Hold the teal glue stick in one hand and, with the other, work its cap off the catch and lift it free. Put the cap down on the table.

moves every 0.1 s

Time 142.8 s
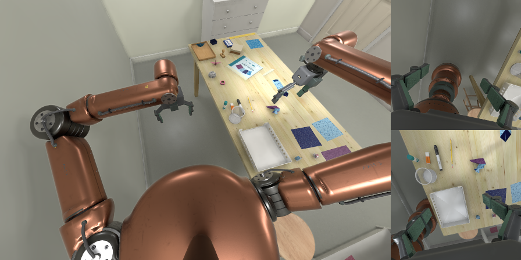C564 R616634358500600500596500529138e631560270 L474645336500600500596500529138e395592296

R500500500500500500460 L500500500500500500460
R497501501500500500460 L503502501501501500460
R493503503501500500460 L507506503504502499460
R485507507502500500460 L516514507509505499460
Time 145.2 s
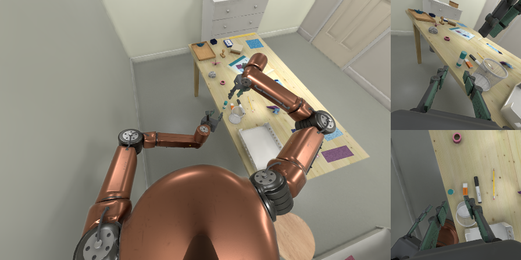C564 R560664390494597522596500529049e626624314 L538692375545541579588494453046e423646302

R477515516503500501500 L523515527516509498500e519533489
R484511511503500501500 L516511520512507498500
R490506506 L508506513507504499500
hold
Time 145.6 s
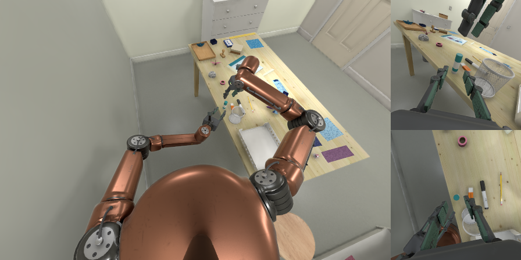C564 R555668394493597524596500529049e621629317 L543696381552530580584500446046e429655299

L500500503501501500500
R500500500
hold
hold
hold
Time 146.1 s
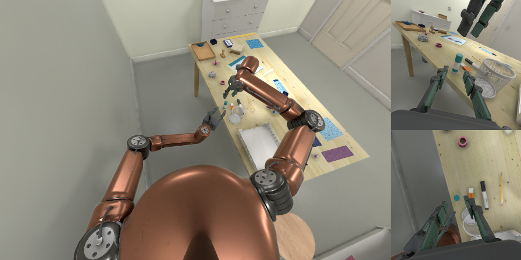C564 R555668395493597525596500529049e621629318 L543696381552530580584500445046e429655299

hold
L502501504
L506503509
L512507517
L517510524
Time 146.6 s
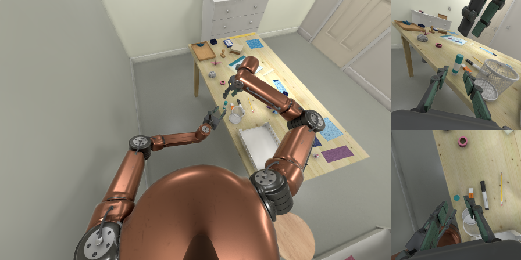C564 R555668395493597525596500529049e621629318 L545697384552529580584500445046e432656299

L518511527e535506498
L518510526e536505497
L515508522e532504497
L512507518500500499490e527504496
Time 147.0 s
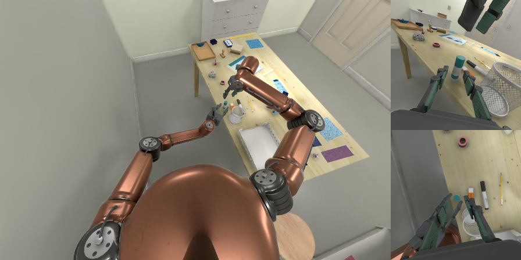C564 R555668395493597525596500529049e621629318 L551700392552529580584500445046e443659298

L508505513e520503497
L505503509e514502498
hold
hold
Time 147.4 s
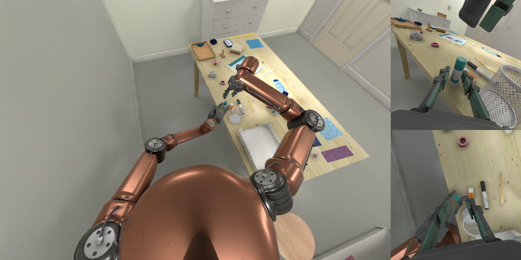C564 R555669395493597525596500529049e621629318 L554702397553529580584499445036e449660297

hold
L500499499500500500464
hold
hold
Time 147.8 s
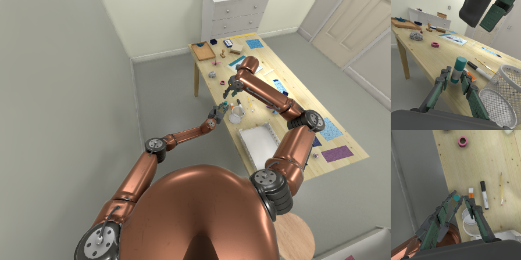C564 R555669395493597525596500529049e621629318 L554702397553529580584499445030e449659297

hold
hold
hold
hold
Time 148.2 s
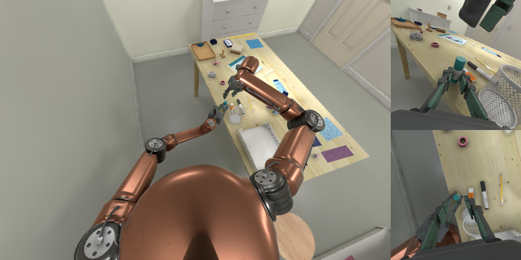C564 R555669395493597525596500529049e621629318 L554702397552529580584499445021e449659297

hold
hold
hold
L500499500
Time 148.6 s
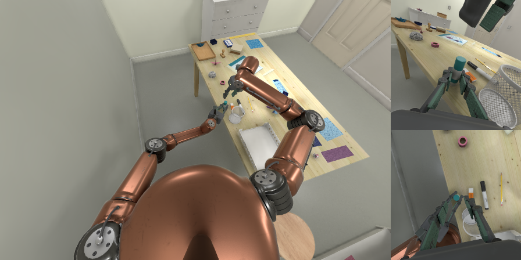C564 R555669395493597525596500529049e621629318 L554702397552529580584499445020e449659297

R500504500 L500497500
R500509501 L500494500
R499517502 L500488500
R499523504 L500483500
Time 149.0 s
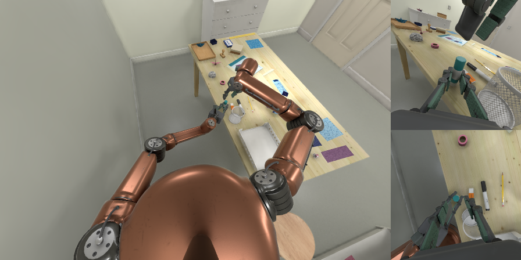C564 R555671395493597524596500529049e621630317 L554701397553529580584499445020e448659297

R498523504 L499480500
R499520504 L500482499
R499514503 L500486499
R499510502 L500490500
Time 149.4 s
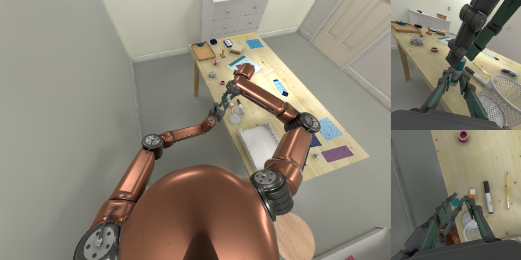C564 R555679397493597524596500529049e620634317 L554694397553529580584499445020e446655300

L499495500501499500500
hold
L500499499
hold
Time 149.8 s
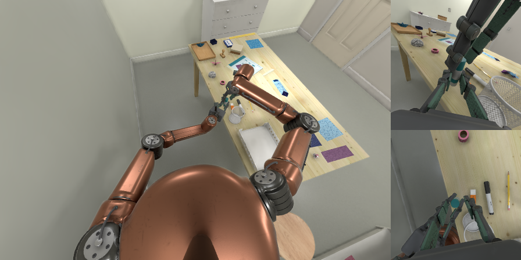C564 R554680397493597524596500529049e620635317 L554694397552529581584500446020e446654300

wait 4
R499499499
hold
hold
R500499499501500500460
R500499499501500501460
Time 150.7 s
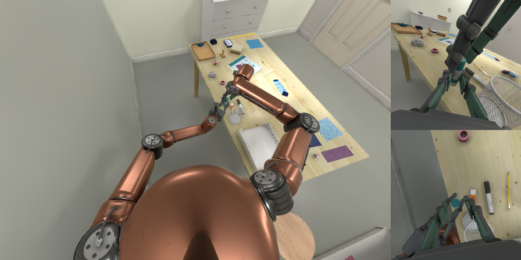C564 R554680397493597525596500529045e620635317 L554694397552529581584500446020e446654300

R500499499500500500460
R500499500500499500460
R499500500500499500466
hold
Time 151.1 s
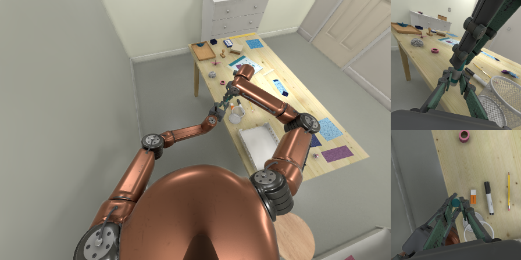C564 R554680397492597525595500530023e620635317 L554694397552529581584500446020e446654300

hold
hold
hold
hold
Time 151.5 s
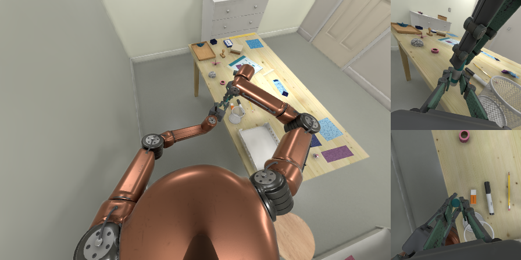C564 R554680397492597525595500530022e620635317 L554694397552529581584500446020e446654300

R500498500
R500496500
R500493500
R500490500
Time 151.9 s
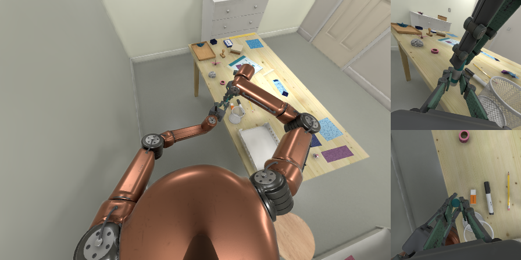C564 R554679397492597525595500530022e620634317 L554693397552529581584500446020e446654300

R500486500
R500482500
R500480499
R500483499
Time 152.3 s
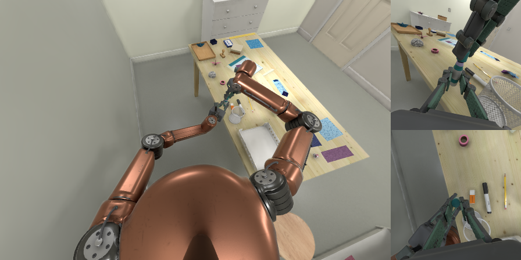C564 R555674397492596525595500530022e620632318 L554694397552529581584500446020e446654300

R499484499
R500486500
R500490499
hold
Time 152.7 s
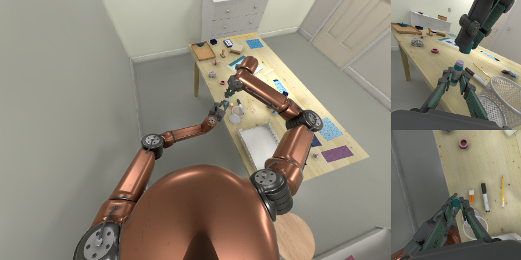C564 R555669397492596525595500530022e620630318 L554694397552529581584500446020e446654300

hold
hold
R500499507 L500502500
R500499517 L500506500
R501502535 L500511500
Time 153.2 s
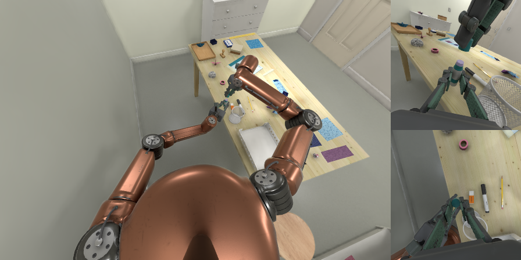C564 R555669398492596525595500530022e619630320 L554694397552529581584500446020e446655300

R501508550 L499515500
R501521555 L500515499e505508496
R501534551501501499500 L500514499e505506496
R501549537501501499500 L500511499e504505497
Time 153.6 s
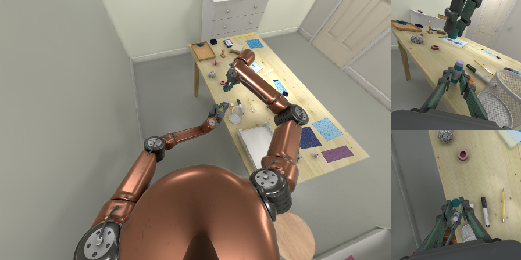C564 R555673414491597524595501530022e608633327 L554699397552529581584500446020e448658298

R501557523 L500509500e504505496
R501556511 L500506500e503504497
R501548504 L500504500e502503498
R501534501 Le501502499
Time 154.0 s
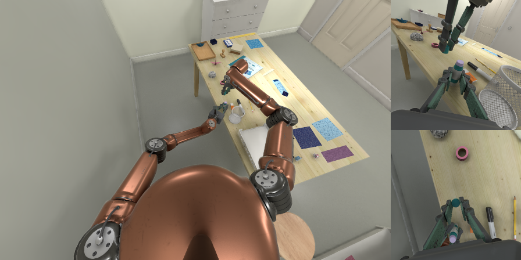C564 R555691422492597524596500529022e603640328 L554702397552529581584500446020e449659297

R500523499
hold
hold
R500500500
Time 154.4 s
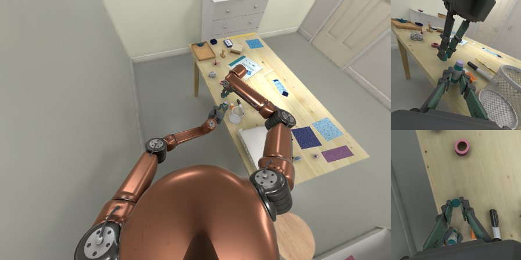C564 R556699422493597525596500529022e603643327 L554702397552529581584500446020e450660297

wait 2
R499502500
R499506500
R499509500
R500510500
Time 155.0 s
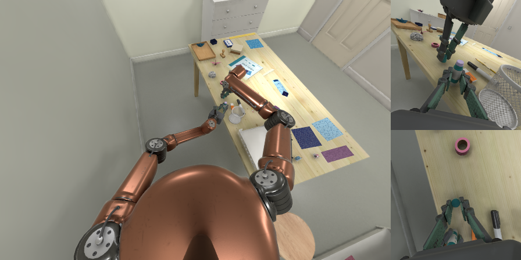C564 R555701422493597525596500529022e603644327 L554702397552529581584500446020e450660297

R500508499
R500507499
R500505499
R500503500499500500527 L500500500500500500526
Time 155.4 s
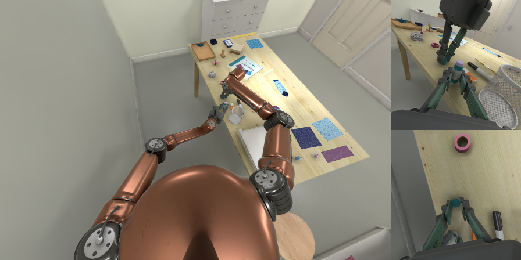C564 R555703422493597525596500529022e603645327 L554702397552529581584500446020e450660297

hold
hold
hold
hold
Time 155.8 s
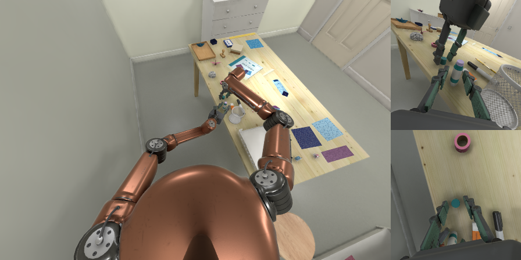C564 R556703422493597524596500529050e602645327 L554702397552529581584500446046e450660297

hold
L499499499
R500494499 L497497495
R500486498 L493495489
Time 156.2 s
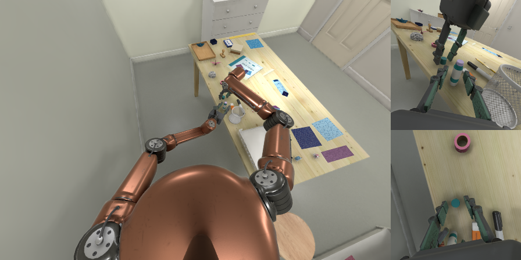C564 R556703422493597524596500529049e602645327 L554702396552529580584500446047e449660297

R500472496 L486491478
R501459494 L478488467
R502445493 L471484456e445491504
R502439492 L468483451e444490501
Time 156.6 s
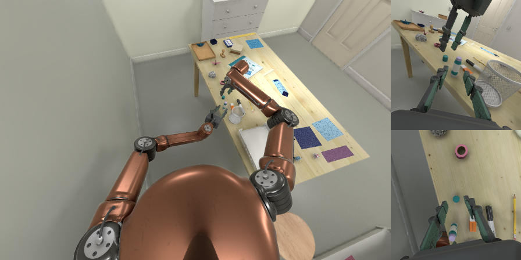C564 R556689420493597524596500529049e605640327 L546698385552529581584500446047e436658298

R501448493 L472485458
R501463495 L480489469
R501481497 L490494484
hold
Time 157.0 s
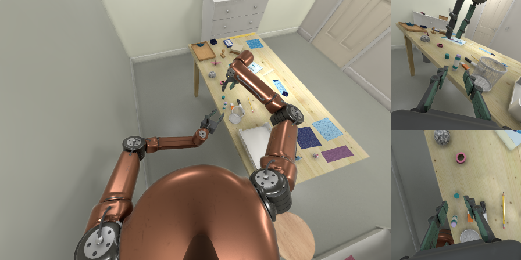C564 R557677419493597524596500529049e606634328 L540694375552529581584500446047e423656298

L499499498
hold
hold
hold
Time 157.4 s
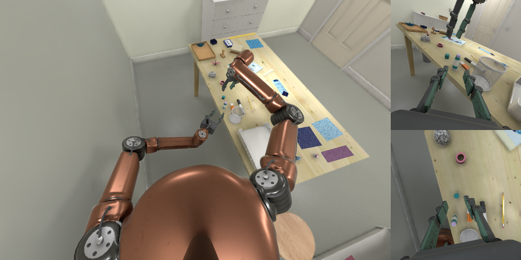C564 R557676419493597524596500529049e606633328 L540694375552529581584500446047e423656298

hold
hold
hold
hold
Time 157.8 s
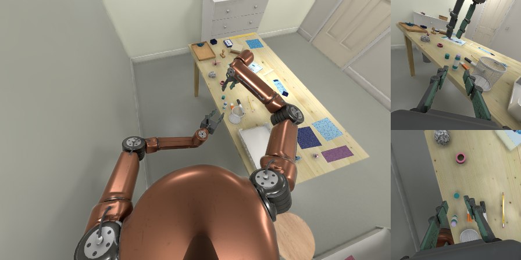C564 R557676419493597524596500529049e606633328 L540694375552529581584500446047e423656298

hold
hold
hold
hold
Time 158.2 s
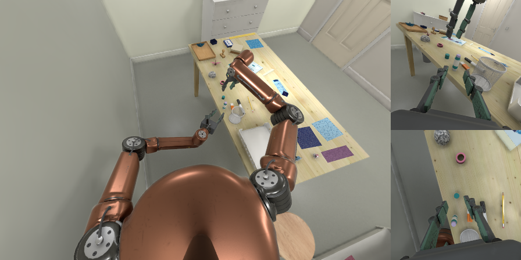C564 R557676419493597524596500529049e606633328 L540694375552529581584500446047e423656297

done
